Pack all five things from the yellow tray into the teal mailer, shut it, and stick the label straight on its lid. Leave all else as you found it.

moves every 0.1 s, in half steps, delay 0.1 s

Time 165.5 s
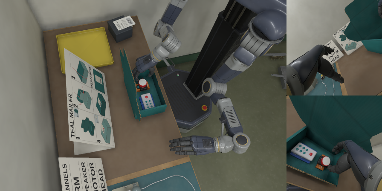C565 R513730386500600500404500472052t515513625i523581626m506580626r490540566l479540559e539725457 L553728300436577499576564502096t515512623i521394624m504394625r487393622l472396602e599726370

hold
hold
B499502498
B496509491
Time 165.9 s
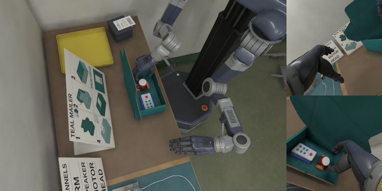C565 R513730386500600500404500472052t515513625i523581626m506580626r490540566l479539560e539724457 L553728300436577499576564502096t515512623i521394624m504394625r487393622l472396602e599726370

B490521479
B485535467
B481545457
B478551451
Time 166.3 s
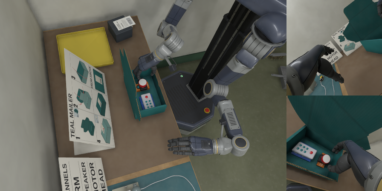C565 R516730387501600499402501478052t515513625i523581626m506580626r490540566l478539560e548724456 L551727299436577502577564497096t515512623i521394624m504394625r487393622l472396602e603726366

B477553449
B478551451
B481546456
B485537465
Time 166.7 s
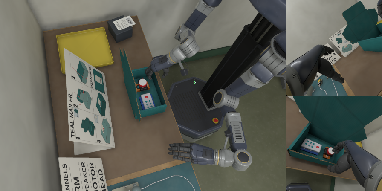C565 R531729385500600500400500493052t515513625i523581626m506580626r490540566l478539560e571724450 L552728293437576512575565486096t515512623i521394624m504394625r487393622l472396602e611726352

B489524476
B495511489
hold
hold
